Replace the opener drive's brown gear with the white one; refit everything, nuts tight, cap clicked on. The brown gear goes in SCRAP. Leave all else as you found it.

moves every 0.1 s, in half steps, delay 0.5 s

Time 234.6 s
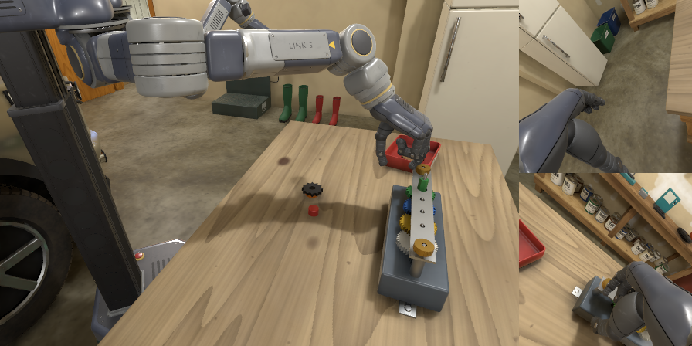C532 R565579380502600499593498463025t515517624i515570625m506543574r490541566l479539559e470520353 L503561526500600500405500469096t515512623i521394624m504394625r487393622l472396602e447558472

R466498463e473490479
R467498492500500500500i498489499
R483496520i499496499
R498498538500498500500i500499500
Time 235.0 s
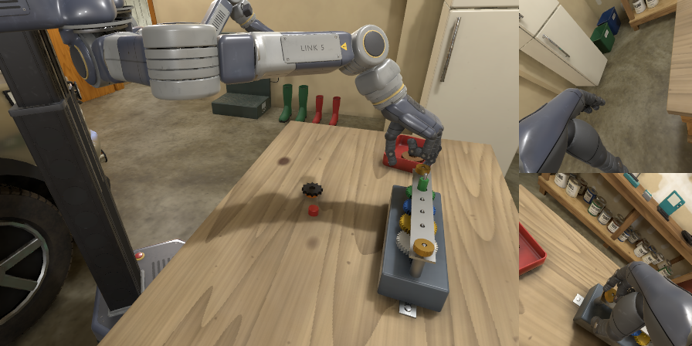C532 R569580379502600500594499466029t515517624i517578626m506544574r490541566l479539559e472522354 L504561527500600500405500468096t515512623i521394624m504394625r487393622l472396602e447558472

R510498546i500501500
R520500547i501503501
R526500534i501507501
R524502505500498500500i500509501
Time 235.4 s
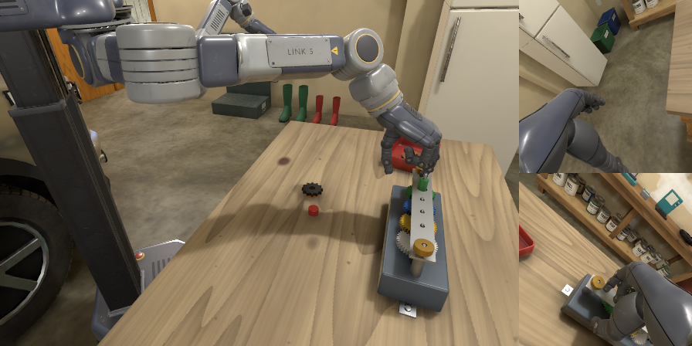C532 R564580372502600499594498466028t515517624i515576625m506544574r490541566l479539559e466521349 L503561526500600500405500469096t515512623i521394624m504394625r487393622l472396602e446558471

R511498481i500503500
R497496463500498500500i499500500
R484496457e482500484
R474496451i498498500e472492478
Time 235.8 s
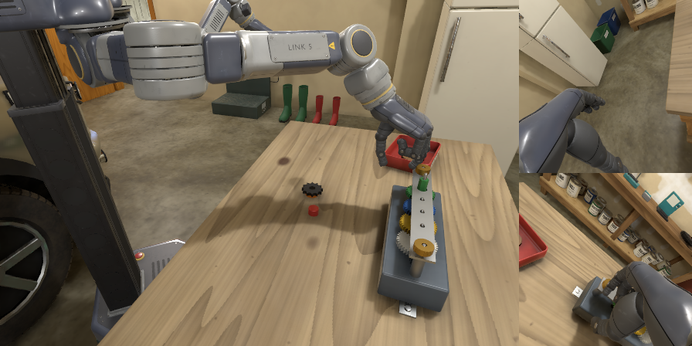C532 R565579380502600499594498466025t515517624i515570624m506543574r490541566l479539559e470521352 L503561526500600500405500469096t515512623i521394624m504394625r487393622l472396602e446558472

R468498464i498491499
R468498494500498500500i499489499
R483496520i500497500
R498498538i501500500
